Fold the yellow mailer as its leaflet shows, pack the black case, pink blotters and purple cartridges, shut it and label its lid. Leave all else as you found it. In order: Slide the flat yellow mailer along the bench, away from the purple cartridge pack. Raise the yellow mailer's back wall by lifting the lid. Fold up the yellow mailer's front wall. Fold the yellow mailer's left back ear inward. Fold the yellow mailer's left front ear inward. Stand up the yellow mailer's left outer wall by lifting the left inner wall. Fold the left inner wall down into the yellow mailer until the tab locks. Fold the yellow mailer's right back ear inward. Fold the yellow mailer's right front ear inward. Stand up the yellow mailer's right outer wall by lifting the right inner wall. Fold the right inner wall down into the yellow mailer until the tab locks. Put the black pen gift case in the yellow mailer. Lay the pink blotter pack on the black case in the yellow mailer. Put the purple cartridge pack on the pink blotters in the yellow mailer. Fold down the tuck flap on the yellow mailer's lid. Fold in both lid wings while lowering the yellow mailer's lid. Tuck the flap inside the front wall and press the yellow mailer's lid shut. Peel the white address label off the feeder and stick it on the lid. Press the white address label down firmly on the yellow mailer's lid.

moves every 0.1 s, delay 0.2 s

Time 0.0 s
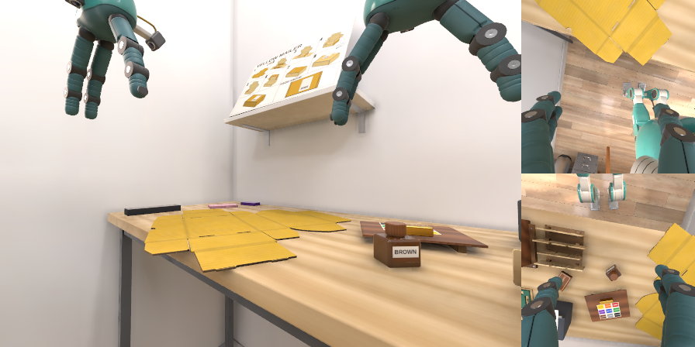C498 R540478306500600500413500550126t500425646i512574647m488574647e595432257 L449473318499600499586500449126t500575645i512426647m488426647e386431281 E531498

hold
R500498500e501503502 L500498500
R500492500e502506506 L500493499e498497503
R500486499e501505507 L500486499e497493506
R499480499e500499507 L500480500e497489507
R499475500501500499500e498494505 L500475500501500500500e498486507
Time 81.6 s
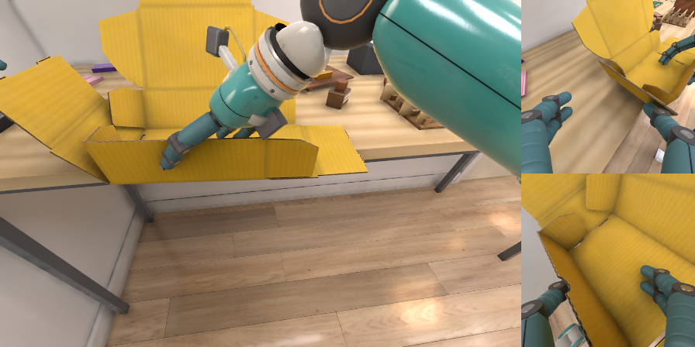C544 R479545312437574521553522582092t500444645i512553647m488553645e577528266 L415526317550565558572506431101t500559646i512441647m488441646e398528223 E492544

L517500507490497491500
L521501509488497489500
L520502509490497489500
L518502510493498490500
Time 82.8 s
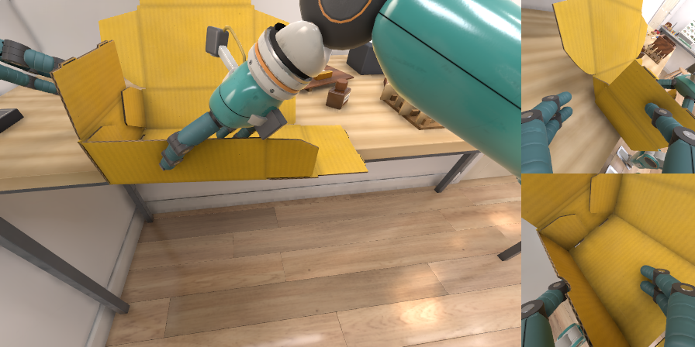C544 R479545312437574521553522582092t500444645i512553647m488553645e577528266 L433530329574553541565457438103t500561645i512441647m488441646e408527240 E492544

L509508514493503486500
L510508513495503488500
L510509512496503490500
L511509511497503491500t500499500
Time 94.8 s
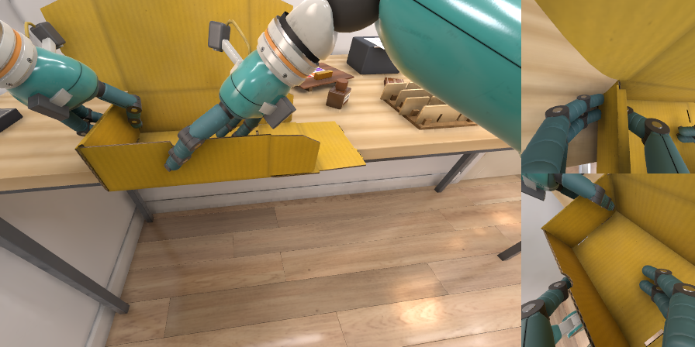C544 R480544312435576508542527587094t500443646i512556646m488553647e578524270 L444547330521580556595469508005t500508643i512488645m488485644e438538234 E492544

R500504503499501500500
Rm500507499
hold
Rm500507499
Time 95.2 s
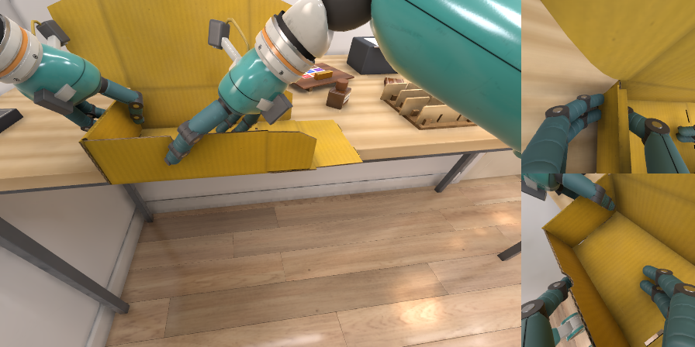C544 R479544314435575509543527586095t500443645i512556646m488554647e578524271 L443547332522580556595469507005t500508643i512488645m488485644e437537235 E492544

L500501500
Rm500508499
L500501499
Rm500508499
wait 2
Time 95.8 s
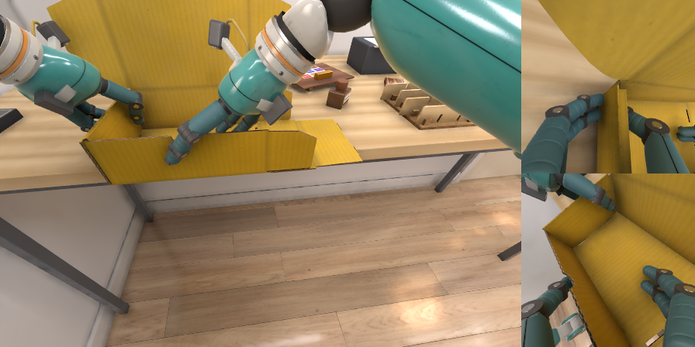C544 R479544314435575509542527587095t500443645i512556646m488555647e578524271 L443547332522580556595469508005t500508643i512488645m488485644e437538235 E492544

R501506499
R501508499m500507499
R501511499
R501513499 Lt500482489m500509497
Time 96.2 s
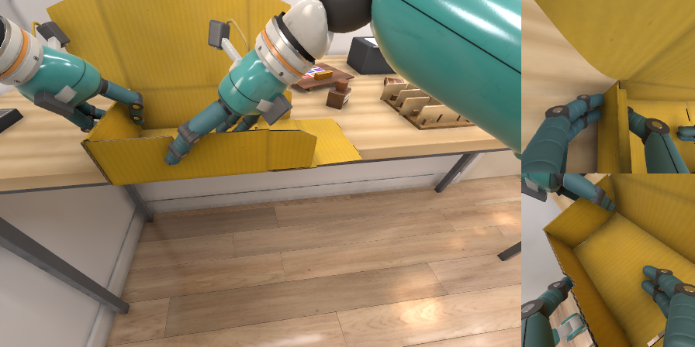C544 R479545314434575510542526587096t500443645i512556646m488556646e578524270 L443548332522580556595469508005t500508643i512487645m488485644e437538235 E492544

R501514499m500508500
R500515499
hold
R500515498m500510500 L500500500
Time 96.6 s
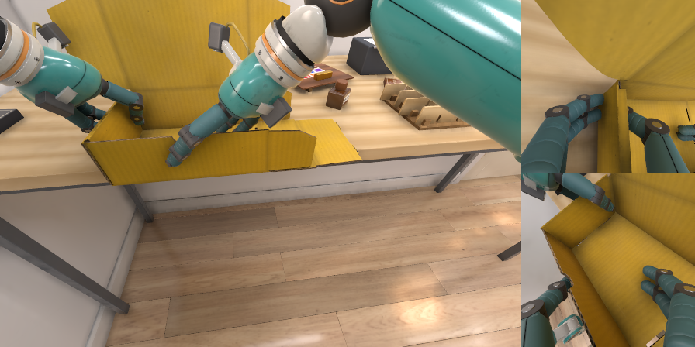C544 R479545314435575511543524587095t500443645i512556646m488554646e578524270 L443548332522580556595469508005t500508643i512487645m488485644e437538235 E492544

Rm500511500
hold
Rm500512500
R501515499 L501500498502499503500t500488493i500509497m500505499
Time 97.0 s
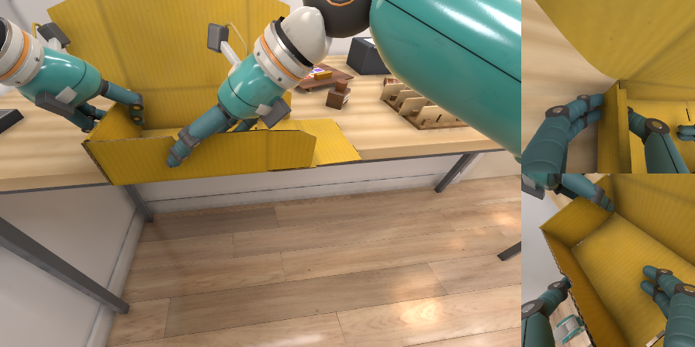C544 R479545314435575512543523587095t500443645i512556646m488554646e578524270 L443548332522580556595469508005t500508643i512487645m488485644e437538235 E492544

L502501494506496509500t500491495i500506498m500502500
Rm500513500 L503502492509494512500t500494496i500504499m500500501
Rm500514500 L504502493509494511500t500496497i500504499m500499501
R500516499m500515500 L503502495510495510500t500497498i500504499m500499501
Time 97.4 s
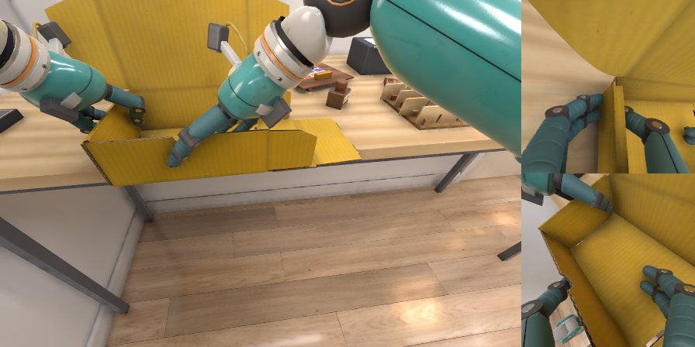C544 R479545314435575512543523587095t500443645i512556646m488553646e578524270 L444548330510577563597479510006t500508643i512486646m488484644e440540229 E492544

L502502497510496510500t500498499i500504499
R500515499m500516499 L502502499510498509500t500498500i500505499m500501500
Rm500517499 L501502500509500508500e499505482
L501502500507500506500i500506498
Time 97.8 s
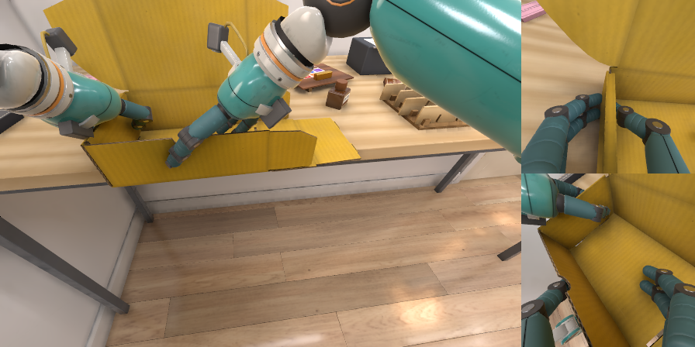C544 R479545314435575513543523587095t500443645i512556646m488554647e578524270 L444548329495567574599491514007t500508642i512484647m488482645e443543221 E492544

Rm500517498 L501503501504500503500i500507498
Li500506498
hold
hold
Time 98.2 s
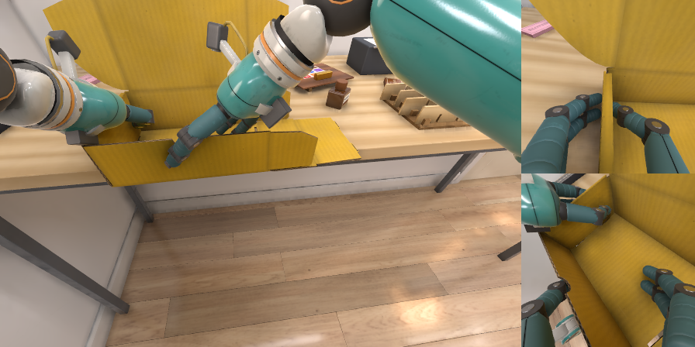C544 R479545314435575512543523587096t500443645i512556646m488555647e578524271 L444547329493563577599496513007t500508643i512485647m488483645e442543218 E492544

Rm500517497 L501505501
Rm500518497 L501508501
L501510500
R501516501 L501512500
L501513501t500498500
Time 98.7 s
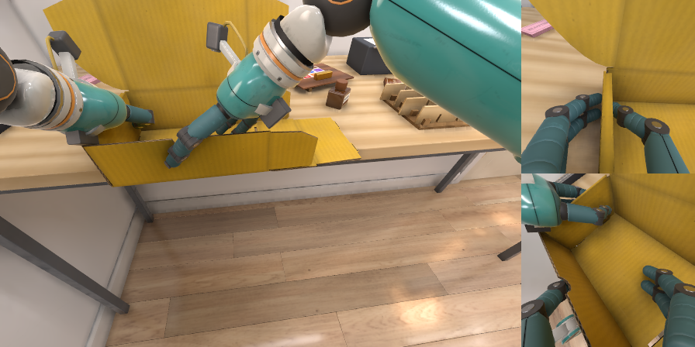C544 R479545314435575512543523587096t500443645i512556646m488555647e578524271 L444548329493563577599496513007t500508643i512485647m488483645e442543218 E492544

Rm500518497 L501514501t500499500i500507498
hold
L501514501
hold
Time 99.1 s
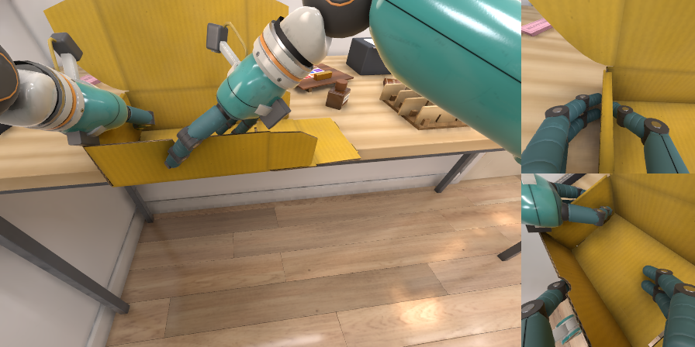C544 R479545314435575512543523587096t500443645i512556646m488556646e578525271 L444548329493564576599496513007t500508644i512485647m488483645e442543219 E492544

hold
L501511501
Rm500518497 L501507501
L501505501
L501503501
L501503501
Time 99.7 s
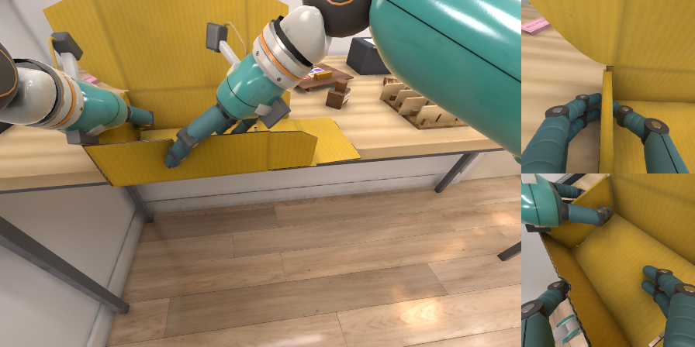C544 R479545314435575512543523587096t500443645i512556646m488556646e578525271 L444548329493565576599496513007t500508644i512485647m488483645e443543219 E492544

L501503501
Rm500519497 Li500508498
hold
hold
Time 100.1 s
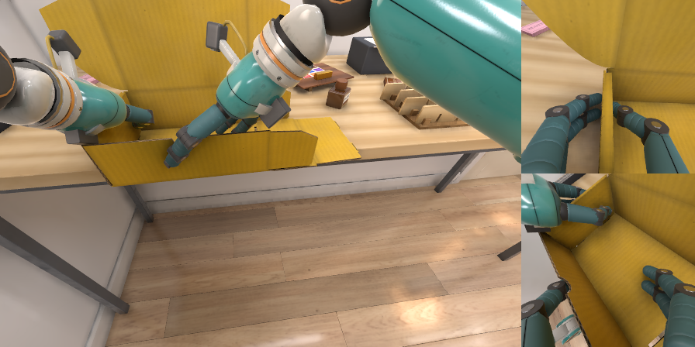C544 R479545314435575512543523587096t500443645i512556646m488555646e578524271 L444547329492564577599496513007t500508644i512485647m488483645e443543218 E492544

R502505501t500509500i500490500m500496501 L501503501t500499500i500504499
R503494501t500512500i500487500m500489500 L501502501t500499500i500500499
R504484501t500505500i500487500 L501501501t500501500i500498500m500498500
R504475500t500496500i500487500m500489500 L501498499t500500499i500500499m500499500
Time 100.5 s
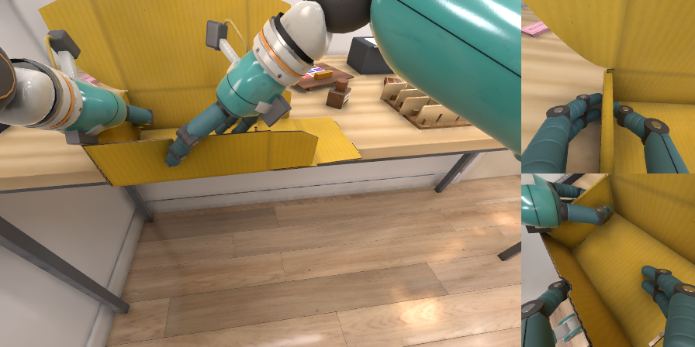C544 R480544313436576510543525587086t500448645i512549646m488553647e578524271 L444547329492563577599496513008t500509644i512485648m488483645e443543218 E492544

R506473499t500493500i500487500m500488500 L501489496500500500500t500502500i500500499m500498500
R509473498i500488500m500488500 L501481493498500500500t500503500i500498500m500497500
R513471499i500488500m500488500 L501471490496499500500t500517501i500488500m500488501
R516473500i500490500m500488500 L502467487494499500500t500522501i500484499m500482501e503494520
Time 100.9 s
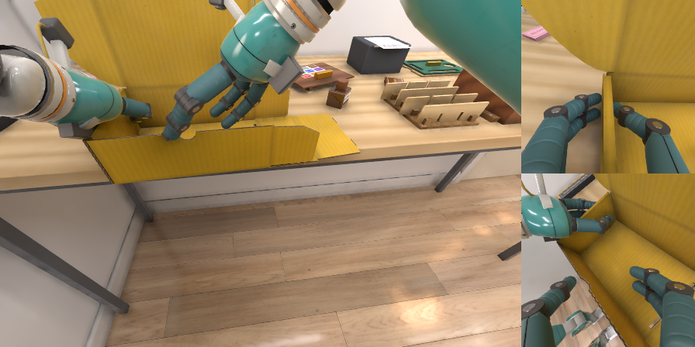C544 R482532313435575509543527586075t500444646i512534646m488538647e579520274 L445542328492564577599496513012t500510644i512483647m488481645e444543219 E492544

R519479501i500496500m500489500 L502470487493499500500i500487499m500487501e502493522
R519486501i500496500m500495500 L501479488494500500500i500493499m500494500e501494518
R520495502500499500500t500505500i500500501m500500499 L502490492495503500500m500501500
R521501504502499500500t500517500i500493499m500495499 L504498495497507501500
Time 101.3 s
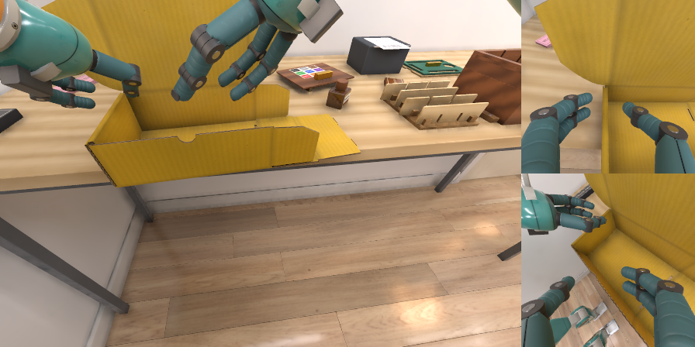C544 R490522313435575509543527586066t500444646i512526646m488526647e584516276 L445529322492570571599497515047t500531645i512468647m488466647e445541228 E492544

R523504507505498501500t500508500i500499500m500498500 L506501496498513503500
R524505509507497502500t500512500 L508502496498519504500
R525506510509496502500t500512500 L510502497499524505500
R526507511510495501500t500512500 L511502499500526505500
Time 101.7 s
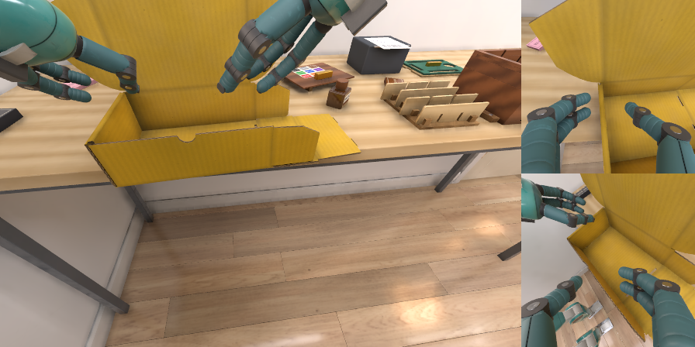C544 R500522316433573512540522589052t500455646i512523646m488524646e592516273 L448528320502572570600501496048t500532645i512468646m488468647e441540229 E492544

R526507513510495502500t500512500 L512502499499528505500
R524508514510495502500t500504500i500498500m500498500 L513502500499528505500e476494508
R522509515510496502500t500512497i500491498m500490498 L513501501499525505500
R520509515509496502500t500504499i500500501m500500501 L513501501499522504500
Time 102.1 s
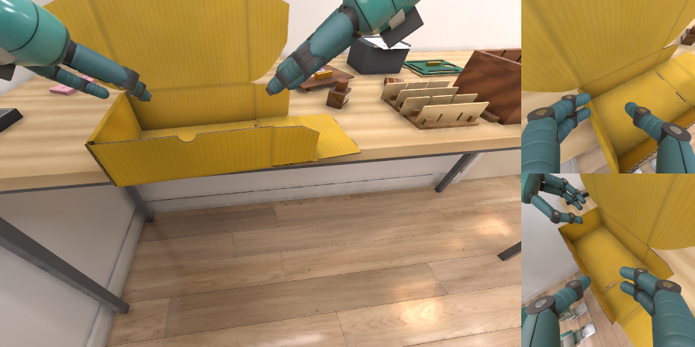C544 R510524322430569518533509594038t500469646i512524646m488524646e601516266 L454528320523573564590508458047t500532645i512468646m488468647e432539231 E492544

R517509515506497501500t500502500i500501500m500501500 L512501501499517503500
R514510517504498501500t500500501i500505501m500505501 L511502501498511503500
R509514521t500501501 L511504502498506502500
R506519526499499501500 L510508503497502501500
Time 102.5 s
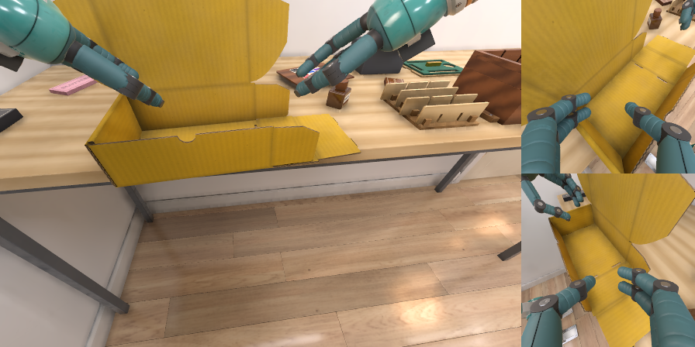C544 R518528329428566521528500596032t500473645i512522646m488523646e605516263 L459528320535576555576512436047t500532645i512468646m488468647e427536236 E492544

R503524532498499502500 L509513504497500502500
R502526534497498503500 L509516505497500502500
R500522529497499503500 L507519504496500502500
R500515521 L505521504496500503500
